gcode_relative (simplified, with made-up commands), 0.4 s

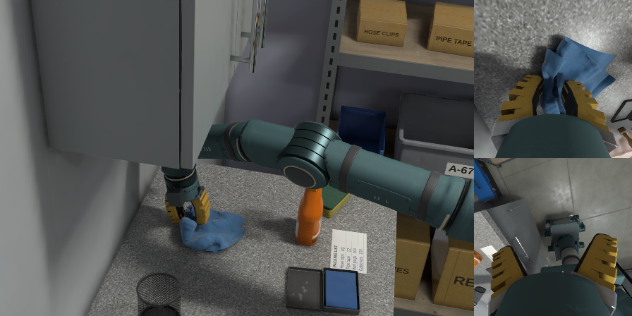R 459 75 248, 0 0 -100, 0 -100 0, 87. L 217 802 29, 2 -21 -98, 5 -98 21, 30. Camera -905 384 1058, 78 22 -59, 31 -95 5

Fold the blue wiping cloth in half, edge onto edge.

T2 G91 G1 X-0.3 Y12.6 Z9.0 A4.4 B0.3 C0.0 S28.0
